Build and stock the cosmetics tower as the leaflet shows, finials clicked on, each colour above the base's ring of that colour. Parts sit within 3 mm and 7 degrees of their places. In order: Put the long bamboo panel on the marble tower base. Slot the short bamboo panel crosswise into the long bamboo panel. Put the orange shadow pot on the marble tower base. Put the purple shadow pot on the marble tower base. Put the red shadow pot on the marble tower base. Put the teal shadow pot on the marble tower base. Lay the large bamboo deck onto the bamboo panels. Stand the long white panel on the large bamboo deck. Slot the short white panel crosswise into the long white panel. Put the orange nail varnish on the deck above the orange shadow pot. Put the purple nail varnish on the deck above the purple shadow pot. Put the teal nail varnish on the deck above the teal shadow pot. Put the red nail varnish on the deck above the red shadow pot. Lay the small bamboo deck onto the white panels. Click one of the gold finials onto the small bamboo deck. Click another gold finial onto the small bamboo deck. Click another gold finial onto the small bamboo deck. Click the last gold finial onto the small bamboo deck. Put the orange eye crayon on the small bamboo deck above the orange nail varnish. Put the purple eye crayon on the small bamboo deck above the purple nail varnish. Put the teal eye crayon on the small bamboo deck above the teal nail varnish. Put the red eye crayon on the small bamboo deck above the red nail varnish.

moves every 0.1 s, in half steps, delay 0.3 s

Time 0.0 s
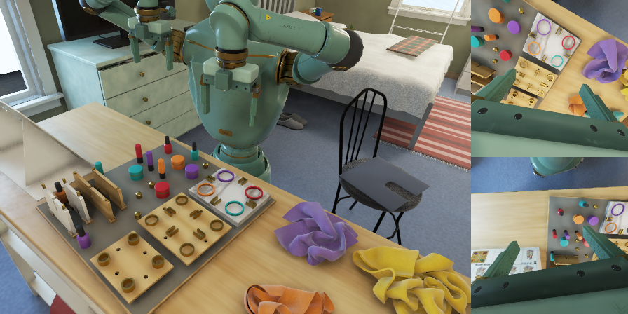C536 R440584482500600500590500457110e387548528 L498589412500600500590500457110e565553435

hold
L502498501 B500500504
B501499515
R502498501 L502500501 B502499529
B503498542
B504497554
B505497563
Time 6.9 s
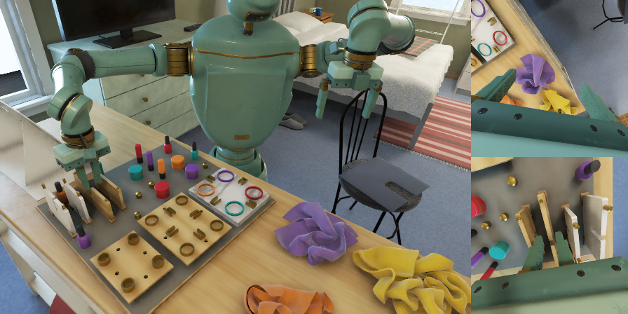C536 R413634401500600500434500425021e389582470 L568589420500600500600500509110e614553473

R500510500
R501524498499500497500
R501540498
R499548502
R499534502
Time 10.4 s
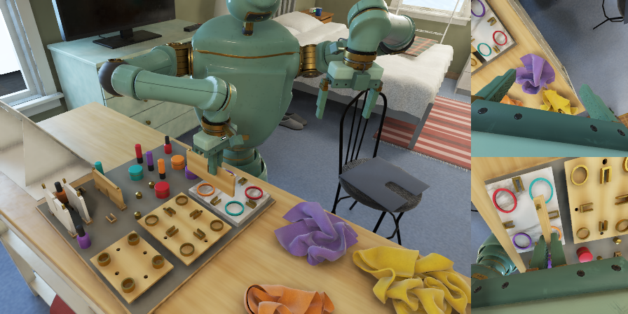C536 R494630412500600500434500425007e428580442 L568589420500600500600500509110e614553473

R506506502
hold
hold
R499502504
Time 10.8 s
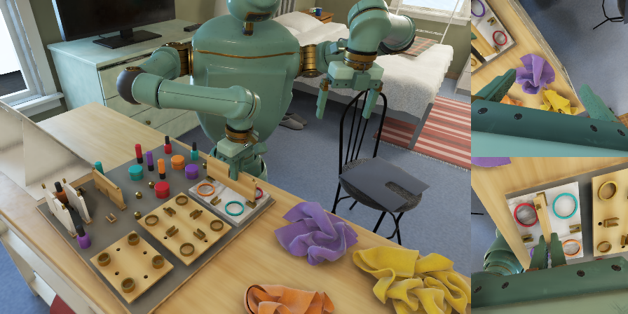C536 R506635413500600500434500425007e438583439 L568589420500600500600500509110e614553473

R498506506
R499510504
R499514502
R501516503
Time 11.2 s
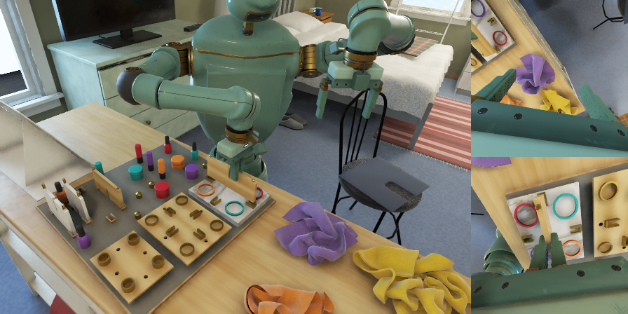C536 R506635414501600500434500425007e438583439 L568589420500600500600500509110e614553473

R501516503
R499510502
R499502502
hold
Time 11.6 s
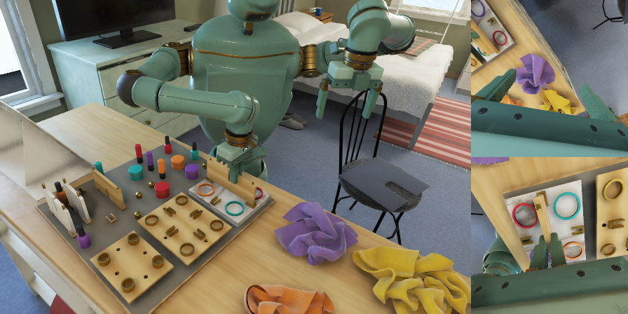C536 R505638414501600500434500425007e437585439 L568589420500600500600500509110e614553473

hold
R499500502500500500515
hold
hold
hold
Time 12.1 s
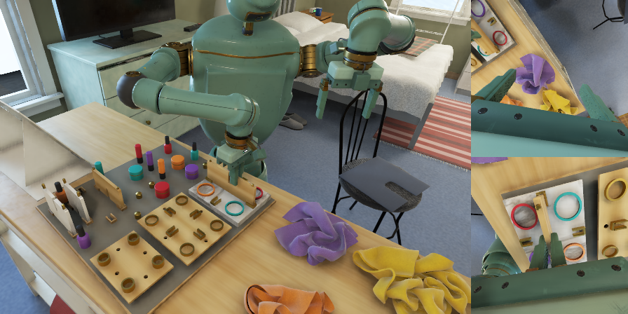C536 R505640414501600500434500425007e437586439 L568589420500600500600500509110e614553473

R500492500
R500480500
R500468500
R496462500
R485464500
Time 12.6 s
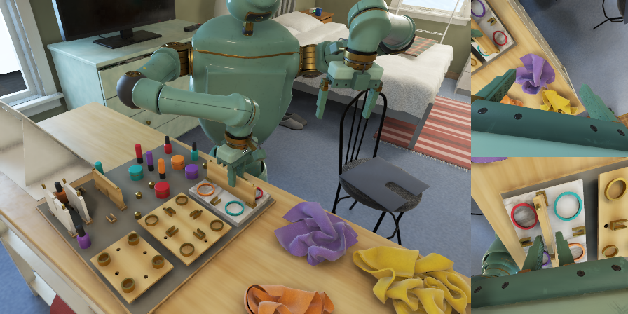C536 R505639414500600500434500425022e437586439 L568589420500600500600500509110e614553473

R470468499
R457474500
R447480498
R437486496
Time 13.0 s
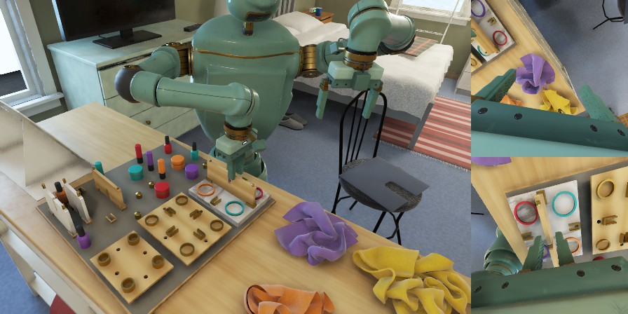C536 R504632414501600500434500425022e436581440 L568589420500600500600500509110e614553473

R430492498
R425494498
R420496496
R413500495
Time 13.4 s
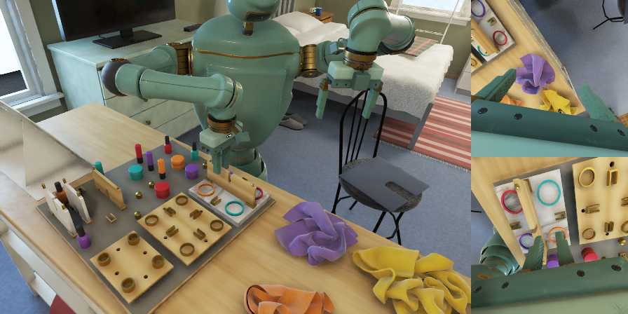C536 R493628413501600500434500425022e427578443 L568589420500600500600500509110e614553473

R406502497
R405502496
R405502496
R407504495
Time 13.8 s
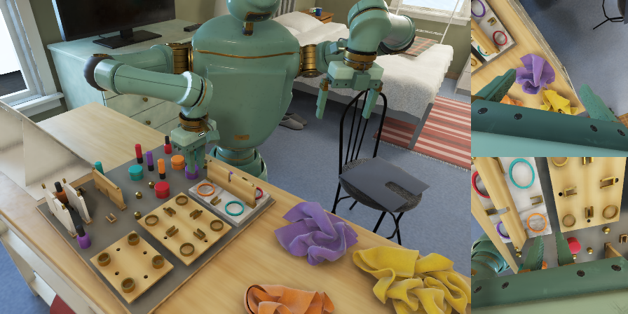C536 R476628412501600500434500425022e413578449 L568589420500600500600500509110e614553473

R412504495
R417504497
R423502497
R428504497
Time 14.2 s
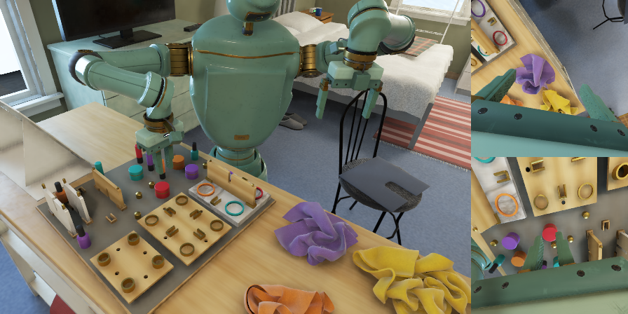C536 R455628411501600500434501425022e400579458 L568589420500600500600500509110e614553473

R434506497
R441506498
R447506498
R451508498
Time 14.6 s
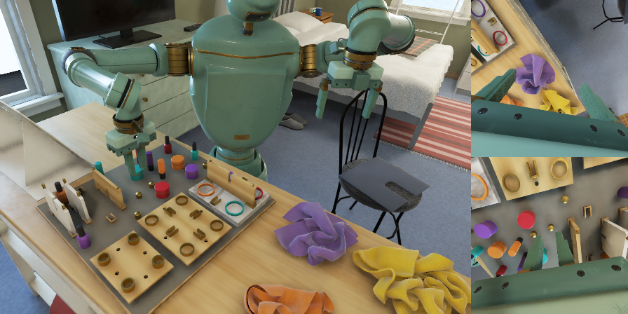C536 R440629410501600500434500425022e392580466 L568589420500600500600500509110e614553473

R458510498
R466512499
R474514500
R485512500
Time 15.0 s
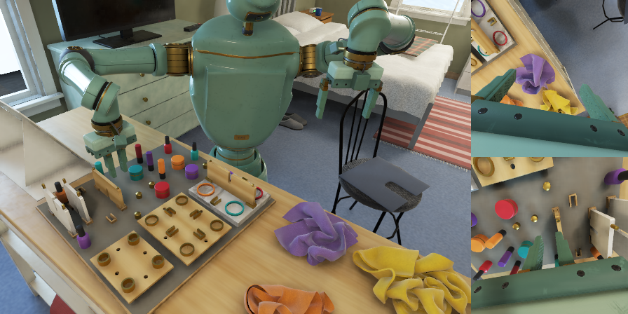C536 R427631410501600500434500425022e388581471 L568589420500600500600500509110e614553473

R494506500
hold
hold
hold
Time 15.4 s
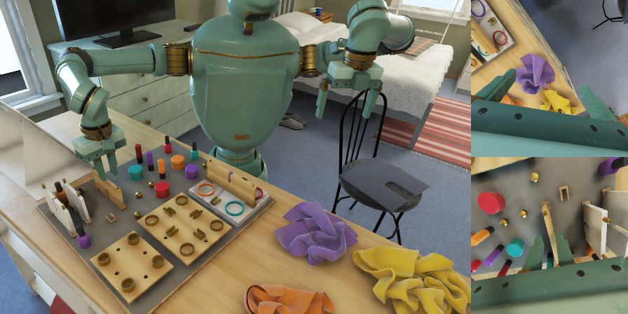C536 R420634409501600500434500425022e386583473 L568589420500600500600500509110e614553473

R501512503
R502528501
R500540500
R499544502
R499530502
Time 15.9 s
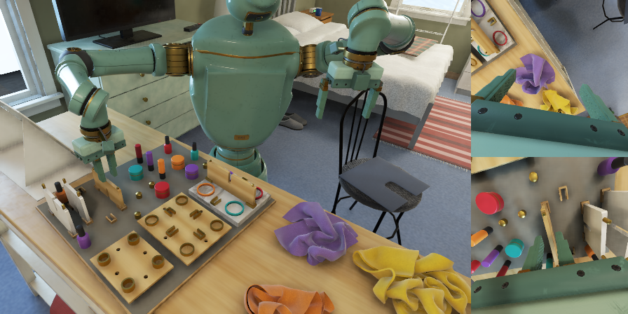C536 R420636409501600500434500425022e386583473 L568589420500600500600500509110e614553473

R499512502500502500478
R500502500
R500502500
hold
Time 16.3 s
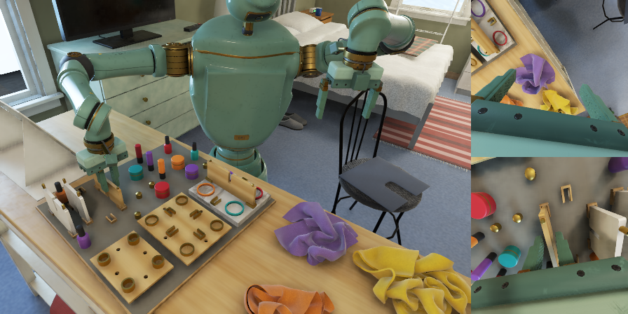C536 R420644409501600500434500425022e386586473 L568589420500600500600500509110e614553473

hold
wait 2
R499480502
R504458501500498500500
R524440505500488500500
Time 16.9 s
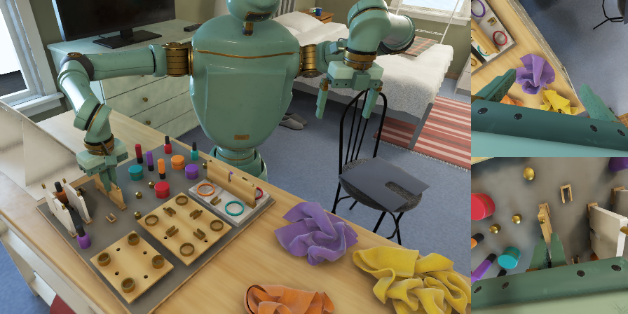C536 R420644409500600500433500425007e386586473 L568589420500600500600500509110e614553473

R546436508500476500500
R561448509500468500500
R567464510502464501500
R569474511502464501500
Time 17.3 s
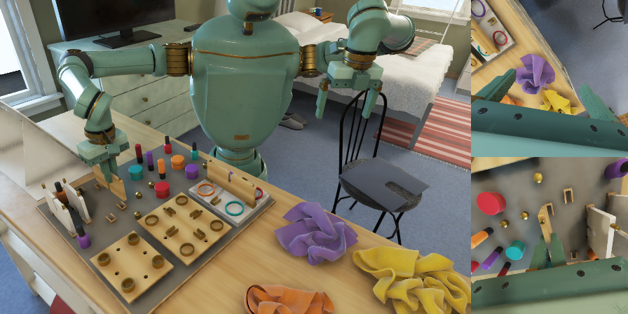C536 R423635410501600500438500422007e387584473 L568589420500600500600500509110e614553473

R571478511501464498500
R570482513501464498500
R570484513500462500500
R569484511500462500500
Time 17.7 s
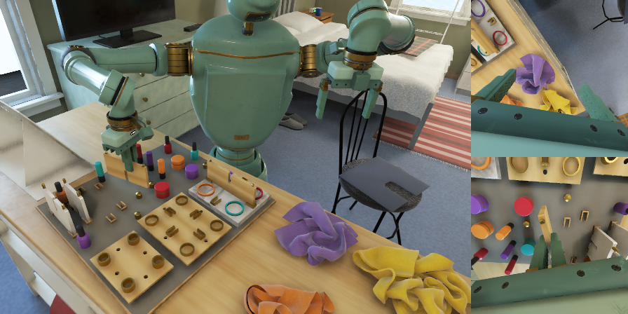C536 R436628411500600500458500409007e391579468 L568589420500600500600500509110e614553473

R569482511501464498500
R569482511501464498500
R569484511498464499500
R571484511498464499500
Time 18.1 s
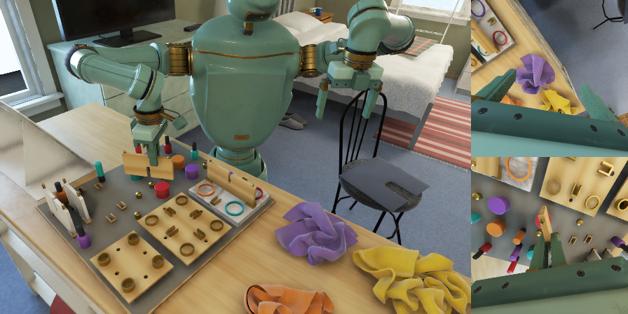C536 R453624414500600501488501401007e398576461 L568589420500600500600500509110e614553473

R570482513501462498500
R568482512501462498500
R569484511500464500500
R569484511500464500500
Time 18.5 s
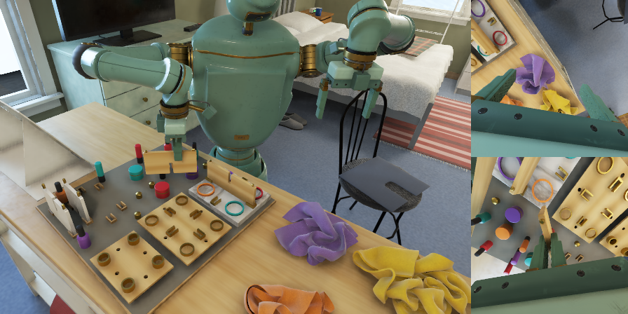C536 R468621416500600500516500401007e406573455 L568589420500600500600500509110e614553473

R569484511500462500500
R569486511500462500500
R571488511498464499500
R571494511499464497500
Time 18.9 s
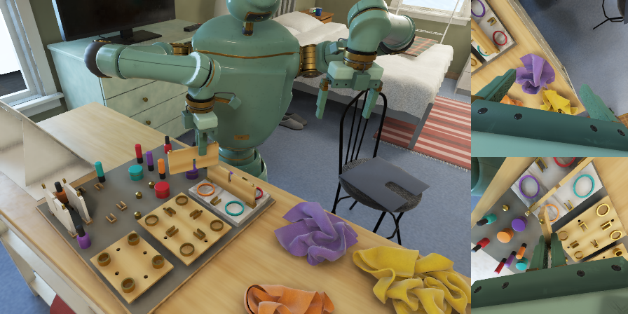C536 R483618418500600501542501409007e417570449 L568589420500600500600500509110e614553473

R566502512501466498500
R550518509500472500500
R534528507500480500500
R517520505
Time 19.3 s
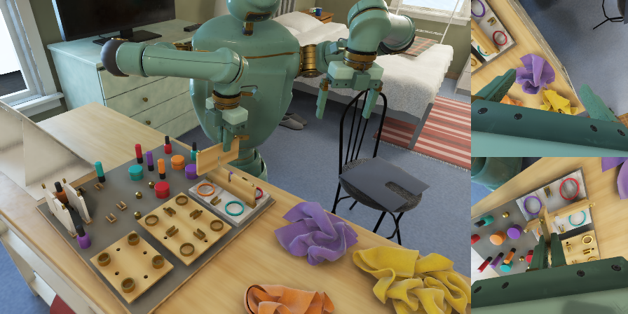C536 R499616420500600500566500425007e429567445 L568589420500600500600500509110e614553473

hold
hold
hold
hold
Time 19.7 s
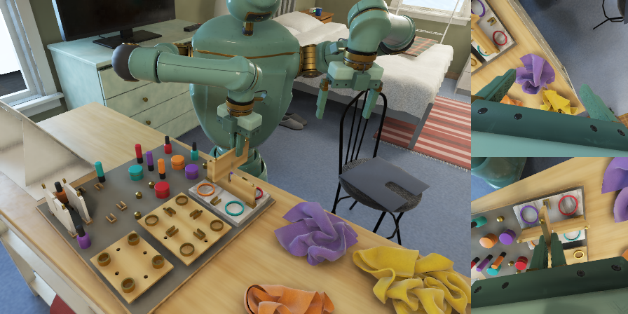C536 R505620421500600501574501433007e436569443 L568589420500600500600500509110e614553473

R500504500498498499500
R500510500
R499516502
R499520502
R499534502
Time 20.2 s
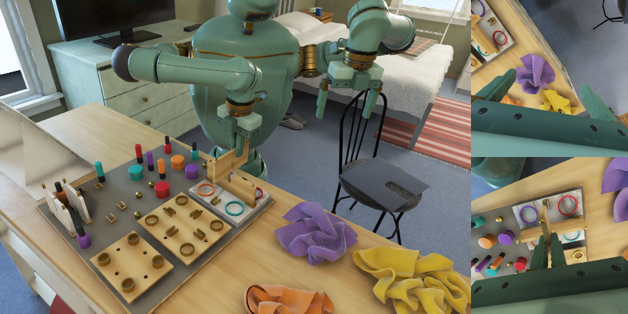C536 R505621421500600500575500434007e436569442 L568589420500600500600500509110e614553473

R499550502
R497556501
R499554502
R499540502
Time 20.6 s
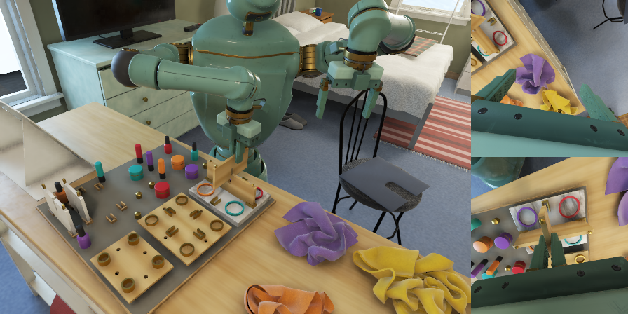C536 R505628421500600500575500434007e436572442 L568589420500600500600500509110e614553473

R499524502
R500512500
R500508500
R499504502
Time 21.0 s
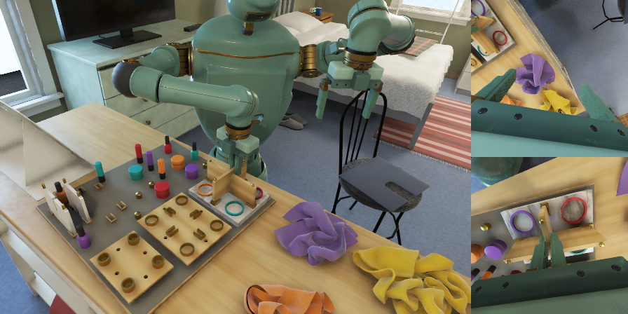C536 R505638421500600500575500434007e435578440 L568589420500600500600500509110e614553473

hold
hold
hold
hold
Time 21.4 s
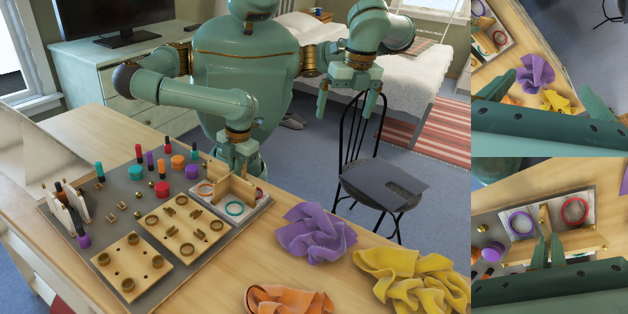C536 R505640421500600500575500434007e435580440 L568589420500600500600500509110e614553473

hold
hold
hold
R499500502500500500515
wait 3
R499492502
R499478502
